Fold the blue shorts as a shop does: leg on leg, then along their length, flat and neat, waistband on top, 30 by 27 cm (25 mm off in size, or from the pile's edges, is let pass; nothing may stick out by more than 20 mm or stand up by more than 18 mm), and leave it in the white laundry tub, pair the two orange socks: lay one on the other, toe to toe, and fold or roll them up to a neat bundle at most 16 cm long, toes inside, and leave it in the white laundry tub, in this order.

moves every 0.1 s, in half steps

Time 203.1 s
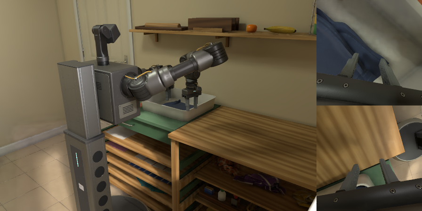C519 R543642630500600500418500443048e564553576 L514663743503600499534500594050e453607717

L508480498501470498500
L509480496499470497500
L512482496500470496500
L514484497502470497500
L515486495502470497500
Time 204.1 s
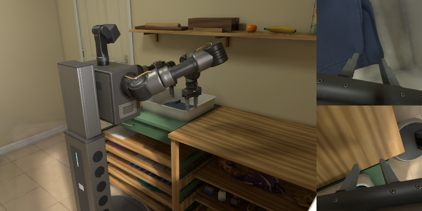C519 R543642630500600500418500443048e564553576 L520655741507600503483498599050e456602715

L519494493502472497500
L520496491502472497500
L520496494502472497500
L520500494502474497500
L520500494500474496500
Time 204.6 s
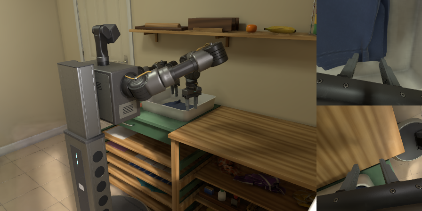C519 R543642630500600500418500443048e564553576 L526654739509599507458497591050e458604712

L520502491499476497500
L519500493501476498500
L519502493502478497500
L518502494502480497500
L511502497501488498500
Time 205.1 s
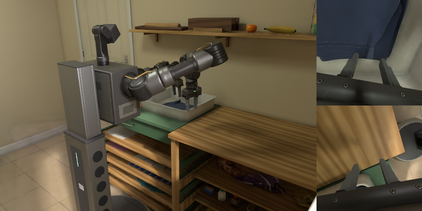C519 R543642630500600500418500443048e564553576 L530655737509599509442498582050e460606709

hold
L500500500
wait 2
L502508501500498500494
L501516503
L501524503498498499500
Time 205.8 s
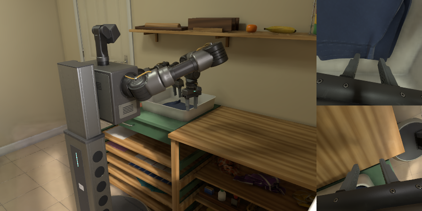C519 R543642630500600500418500443048e564553576 L531656737509599510440498580044e460607708

L502526504499496497500
L501528506
L503530507501496498500
L501530506500496500500
L501528506500496500500
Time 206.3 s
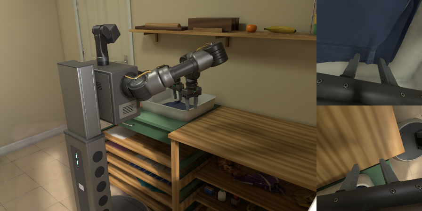C519 R543642630500600500418500443048e564553576 L531663739510599510438498578044e459610709

L501524506
L502520504500498500500
L502512501
hold
hold
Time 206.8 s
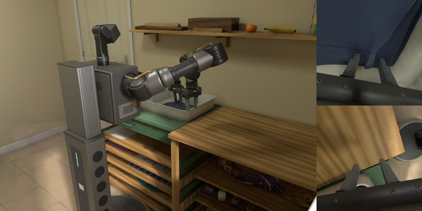C519 R543642630500600500418500443048e564553576 L532667739509599510436498577044e458611709

L500500500501500498486
hold
hold
hold
hold
hold
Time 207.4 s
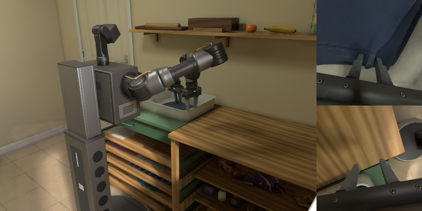C519 R543642630500600500418500443048e564553576 L532667739510599510436499577030e458612709

L500500500498500499488
hold
hold
hold
L498500499500500500491
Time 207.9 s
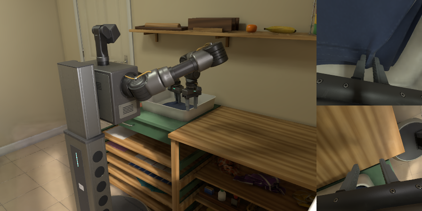C519 R543642630500600500418500443048e564553576 L532668739511599510436499577018e458612709

hold
hold
L500500500
L500500500500500500495
hold
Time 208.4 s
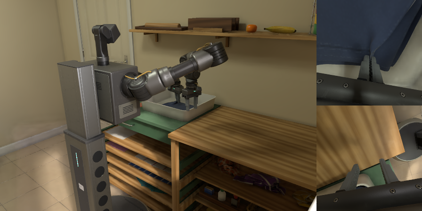C519 R543642630500600500418500443048e564553576 L532668739511599510436499577003e458612709

L500500500
hold
hold
L500500500
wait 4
L499500502497500498500
L496500502493500493500
L495498504489500488500
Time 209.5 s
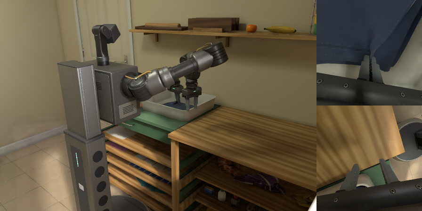C519 R543642630500600500418500443048e564553576 L532668740512599507436502577003e457612709

L494500506485500486500
L494498506483500482500
L494498506481500481500
L494500506481500481500
L494500506481500481500
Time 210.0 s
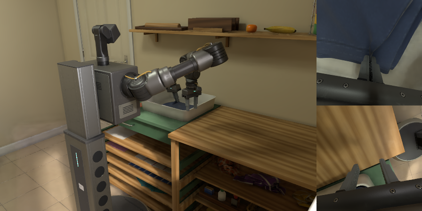C519 R543642630500600500418500443048e564553576 L530667741526596493438522575003e453617713

L494500506481500481500
L495500504481500481500
L497502505482500484500
L497502505483500485500
L497500505487500487500
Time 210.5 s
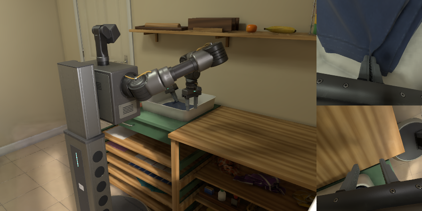C519 R543642630500600500418500443048e564553576 L529668742541588478443544570003e449619718

L496500502489500488500
hold
hold
L500500500
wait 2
L500498500500500500510
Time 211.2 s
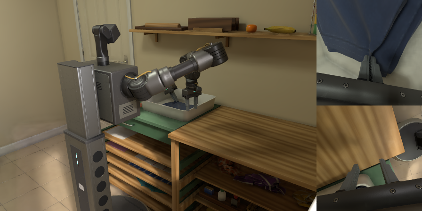C519 R543642630500600500418500443048e564553576 L529668743545586475445549568003e447620719

L500498500500500500509
hold
hold
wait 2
L500500500500500500506
L500498500
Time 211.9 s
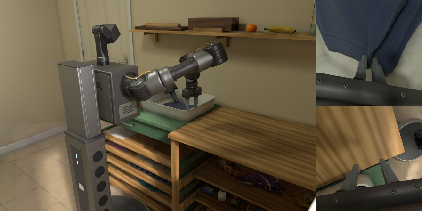C519 R543642630500600500418500443048e564553576 L529668743545586475445549568013e447620719

hold
hold
L498500499500500500504
L498498499
L497496501
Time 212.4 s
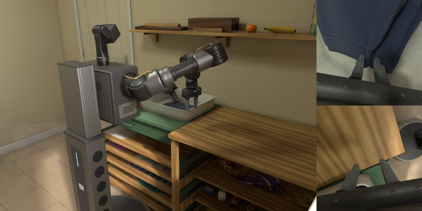C519 R543642630500600500418500443048e564553576 L529667742544586475445549568022e447620719

L495492504
L492490505
L491488506
L491488506500500500503
L491488506
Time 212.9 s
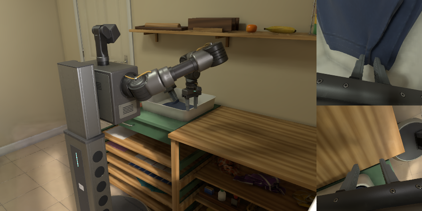C519 R543642630500600500418500443048e564553576 L527665744545586475445549568022e447618720

L492488505
L492488505
L491488506
L490488505
L490484505502502501535
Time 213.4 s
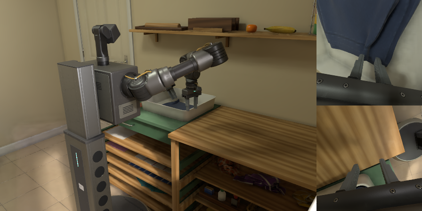C519 R543642630500600500418500443048e564553576 L526663745545586475445549568025e446617721

L489478503505506503500
L486470500509510508500
L482464498513512510500
L482460498513512510500e515472495
L482460498513514510500e533498466
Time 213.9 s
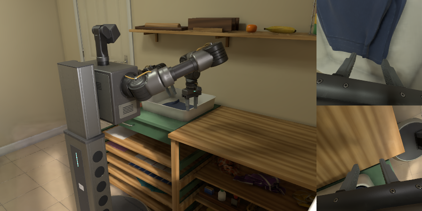C519 R543642630500600500418500443048e564553576 L522655745538590479448540575060e448610723

L480466497513514510500e542512448
L483480497510510511500e533506459
L489492498e516498482
Le503500495
hold
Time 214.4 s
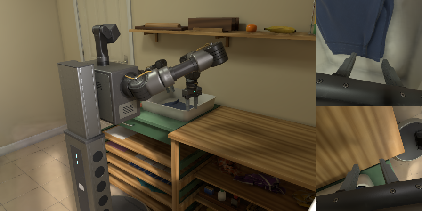C519 R544642630500600500418500443048e564553576 L519650745531593482451532581060e453611715

hold
hold
hold
L501500498500500500460
L509502494502498501460
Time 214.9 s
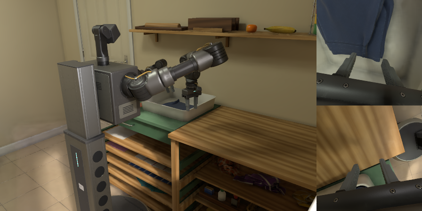C519 R543642630500600500418500443048e564553576 L519650745531593482451532581060e454611715

L519506488503496499460
L528508485504494500460
L532510482506494501461
L532512482507494500500
L532518482507492500500
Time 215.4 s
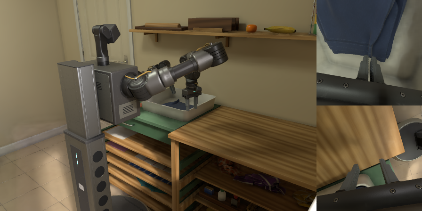C519 R543642630500600500418500443048e564553576 L525652741531594487447528580000e455615711

L530522486507490500500
L529522487508490503500
L526526488508492503500
L522526490509492501500
L517530492507492500500
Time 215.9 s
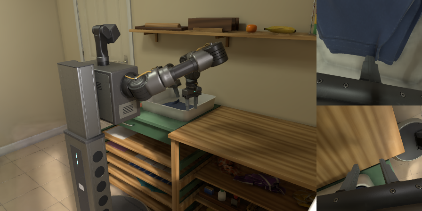C519 R543642630500600500418500443048e564553576 L532658738530595496441522578000e456619708

L515528495507492500500
L511528497506492501500
L507528500506492501500
L503524502504494500500
L501522503504494500500
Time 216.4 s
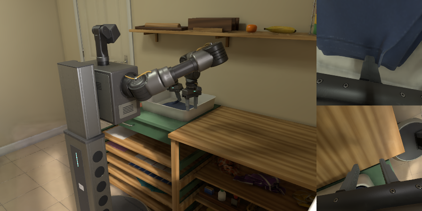C519 R543642630500600500418500443048e564553576 L535665738529596503436517575000e455624707

L497516505
L494510506
L492504509
L488502511
L487502513
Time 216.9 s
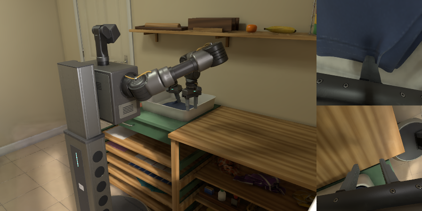C519 R543642630500600500418500443048e564553576 L533668739529596505435516574000e453626707

L488502511
L488500511
L488500511
L488502511
L489504510
